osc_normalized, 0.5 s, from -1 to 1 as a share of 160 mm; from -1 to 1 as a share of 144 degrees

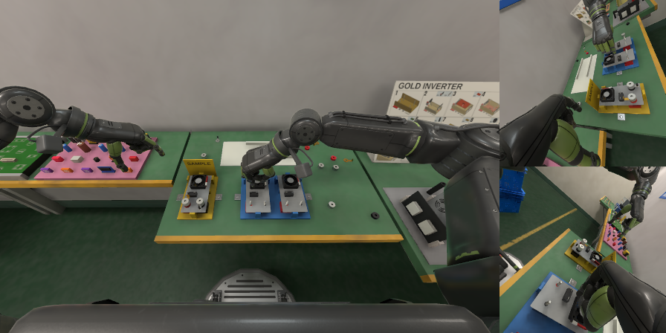R 382 -15 82, 0 0 -100, 0 100 0, 0, tips 21 44 81, 17 50 125, 6 44 74, -10 40 66, -22 39 60. L 418 304 147, 0 0 -100, -58 82 0, 59, tips 15 4 124, 15 -97 125, 7 -44 74, -10 -40 66, -21 -39 59. Base. Head 0 50. Camera 98 1 500, 64 0 -77, 0 -100 0

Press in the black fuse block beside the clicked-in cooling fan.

[-0.035, 0.012, -0.062, -0.001, 0.000, 0.000, 1.00, 0.000, 0.000, 0.000, -0.002, 0.007, 0.002, 0.000, 0.000, 0.000, 0.000, 0.000, 0.000, 0.000, 0.000, 0.000, 0.003, 0.000, -0.002, 0.000, 0.000, 0.000, -0.24, 0.000, 0.000, 0.000, 0.000, 0.000, 0.000, 0.000, 0.000, 0.000, 0.000, 0.000, 0.000, 0.000, 0.000, 0.000, 0.000, 0.000, 0.000, 0.000, 0.000]
